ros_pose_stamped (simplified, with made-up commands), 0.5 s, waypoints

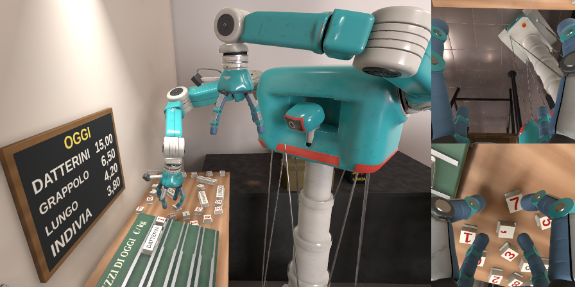R 436 -343 94, 11 -11 -99, -90 -43 -5, 52, tips 0 -33 123, 33 0 123, 0 33 123, -33 0 123. L 418 -26 431, 0 0 -100, 0 -100 0, 126, tips 0 73 123, 73 0 123, 0 -73 123, -73 0 123. Base. Camera 846 372 573, -64 -71 -31, -73 68 -4
right_pose: {position: {x: 0.4361, y: -0.3434, z: 0.0939}, orientation: {x: 0.841, y: -0.535, z: 0.075, w: 0.018}}
right_gripper: {position: 0.0522}
right_thumb: {thumb_x: 0.0000, thumb_y: -0.0329, thumb_z: 0.1227}
right_index: {index_x: 0.0329, index_y: 0.0000, index_z: 0.1230}
right_middle: {middle_x: 0.0000, middle_y: 0.0327, middle_z: 0.1232}
right_ring: {ring_x: -0.0326, ring_y: 0.0000, ring_z: 0.1230}
left_pose: {position: {x: 0.4179, y: -0.0256, z: 0.4311}, orientation: {x: 1.000, y: 0.001, z: -0.001, w: 0.001}}
left_gripper: {position: 0.1261}
left_thumb: {thumb_x: 0.0000, thumb_y: 0.0727, thumb_z: 0.1231}
left_index: {index_x: 0.0728, index_y: 0.0000, index_z: 0.1231}
left_middle: {middle_x: 0.0000, middle_y: -0.0728, middle_z: 0.1231}
left_ring: {ring_x: -0.0728, ring_y: 0.0000, ring_z: 0.1231}
base: {forward: 0.0000, left: 0.0000, turn_left: 0.000}

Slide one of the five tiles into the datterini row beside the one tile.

right_pose: {position: {x: 0.3732, y: -0.4037, z: 0.0518}, orientation: {x: 0.708, y: -0.707, z: 0.001, w: 0.000}}
right_gripper: {position: 0.0524}
right_thumb: {thumb_x: 0.0000, thumb_y: -0.0330, thumb_z: 0.1227}
right_index: {index_x: 0.0330, index_y: 0.0000, index_z: 0.1229}
right_middle: {middle_x: 0.0000, middle_y: 0.0329, middle_z: 0.1232}
right_ring: {ring_x: -0.0326, ring_y: 0.0000, ring_z: 0.1229}
left_pose: {position: {x: 0.4181, y: -0.0253, z: 0.4314}, orientation: {x: 1.000, y: 0.001, z: -0.001, w: 0.001}}
